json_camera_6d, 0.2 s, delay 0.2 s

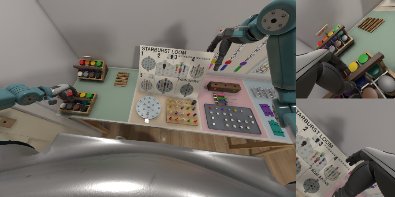R 271 -169 411, 0 50 87, 11 -86 49, 96, tips 15 -12 123, 21 106 124, 4 106 125. L -458 -7 609, 6 50 86, -12 86 -49, 20, tips 15 -29 124, 21 -64 126, 4 -64 125. Base. Camera 604, 0 -50 -87
{"right": {"position": [0.271, -0.169, 0.411], "rotation": [-0.994, -0.098, 0.056, 0.113, -0.862, 0.493], "gripper": 0.096, "thumb": [0.015, -0.012, 0.123], "index": [0.021, 0.106, 0.124], "middle": [0.004, 0.106, 0.125]}, "left": {"position": [-0.458, -0.007, 0.609], "rotation": [0.992, 0.072, -0.108, -0.117, 0.862, -0.493], "gripper": 0.020, "thumb": [0.015, -0.029, 0.124], "index": [0.021, -0.064, 0.126], "middle": [0.004, -0.064, 0.125]}, "base": [0.000, 0.000, 0.000]}

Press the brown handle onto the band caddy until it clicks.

{"right": {"position": [0.271, -0.169, 0.411], "rotation": [-0.994, -0.098, 0.056, 0.113, -0.862, 0.493], "gripper": 0.096, "thumb": [0.015, -0.012, 0.123], "index": [0.021, 0.106, 0.124], "middle": [0.004, 0.106, 0.125]}, "left": {"position": [-0.459, -0.010, 0.596], "rotation": [0.993, 0.098, -0.062, -0.116, 0.859, -0.498], "gripper": 0.019, "thumb": [0.015, -0.029, 0.124], "index": [0.021, -0.064, 0.126], "middle": [0.004, -0.064, 0.125]}, "base": [0.000, 0.000, 0.000]}
